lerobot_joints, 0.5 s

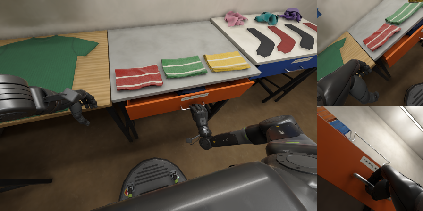R joints 38 54 -106 86 -82 -93 148, 429 -324 40, 94 0 -34, 34 2 94, 0, tips 15 41 123, 22 49 124, 4 48 122, -13 50 121, -28 56 110. L joints 119 62 -111 138 70 -64 73, 377 167 263, -17 -9 -98, -97 19 15, 61, tips 15 -9 124, 21 -85 125, 4 -85 125, -12 -85 121, -28 -87 109. Torso joints 212. Base. Head -14 52. Camera 125 -19 651, 50 -15 -85, -24 -97 3
{"right_j1.pos": 37.8, "right_j2.pos": 54.0, "right_j3.pos": -105.7, "right_j4.pos": 86.0, "right_j5.pos": -82.0, "right_j6.pos": -93.5, "right_j7.pos": 148.5, "right_grip.pos": 0, "right_thumb_x.pos": 15.5, "right_thumb_y.pos": 41.2, "right_thumb_z.pos": 123.1, "right_index_x.pos": 21.8, "right_index_y.pos": 49.5, "right_index_z.pos": 124.2, "right_middle_x.pos": 4.5, "right_middle_y.pos": 48.4, "right_middle_z.pos": 122.0, "right_ring_x.pos": -12.6, "right_ring_y.pos": 49.6, "right_ring_z.pos": 121.2, "right_little_x.pos": -28.2, "right_little_y.pos": 55.8, "right_little_z.pos": 109.9, "left_j1.pos": 119.0, "left_j2.pos": 61.5, "left_j3.pos": -111.3, "left_j4.pos": 137.9, "left_j5.pos": 70.5, "left_j6.pos": -64.1, "left_j7.pos": 73.3, "left_grip.pos": 63, "left_thumb_x.pos": 15.0, "left_thumb_y.pos": -8.9, "left_thumb_z.pos": 124.1, "left_index_x.pos": 21.0, "left_index_y.pos": -84.5, "left_index_z.pos": 125.5, "left_middle_x.pos": 4.2, "left_middle_y.pos": -84.7, "left_middle_z.pos": 125.2, "left_ring_x.pos": -12.4, "left_ring_y.pos": -84.6, "left_ring_z.pos": 121.2, "left_little_x.pos": -27.5, "left_little_y.pos": -86.9, "left_little_z.pos": 109.2, "t1.pos": 212.0, "forward.pos": 0.0, "left.pos": 0.0, "turn_left.pos": 0.0, "pan.pos": -14.2, "tilt.pos": 51.5}

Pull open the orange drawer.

{"right_j1.pos": 31.8, "right_j2.pos": 57.4, "right_j3.pos": -109.6, "right_j4.pos": 92.7, "right_j5.pos": -86.0, "right_j6.pos": -102.2, "right_j7.pos": 145.7, "right_grip.pos": 0, "right_thumb_x.pos": 20.6, "right_thumb_y.pos": 74.9, "right_thumb_z.pos": 104.2, "right_index_x.pos": 19.6, "right_index_y.pos": 33.0, "right_index_z.pos": 116.3, "right_middle_x.pos": 4.4, "right_middle_y.pos": 44.4, "right_middle_z.pos": 120.0, "right_ring_x.pos": -11.6, "right_ring_y.pos": 44.7, "right_ring_z.pos": 119.2, "right_little_x.pos": -24.6, "right_little_y.pos": 48.0, "right_little_z.pos": 107.5, "left_j1.pos": 119.0, "left_j2.pos": 61.5, "left_j3.pos": -111.3, "left_j4.pos": 138.0, "left_j5.pos": 70.5, "left_j6.pos": -64.1, "left_j7.pos": 73.3, "left_grip.pos": 63, "left_thumb_x.pos": 14.9, "left_thumb_y.pos": -8.9, "left_thumb_z.pos": 124.1, "left_index_x.pos": 21.0, "left_index_y.pos": -84.5, "left_index_z.pos": 125.5, "left_middle_x.pos": 4.1, "left_middle_y.pos": -84.5, "left_middle_z.pos": 125.2, "left_ring_x.pos": -12.4, "left_ring_y.pos": -84.6, "left_ring_z.pos": 121.2, "left_little_x.pos": -27.5, "left_little_y.pos": -86.9, "left_little_z.pos": 109.2, "t1.pos": 211.9, "forward.pos": 0.2, "left.pos": -0.2, "turn_left.pos": 0.0, "pan.pos": -14.2, "tilt.pos": 51.5}
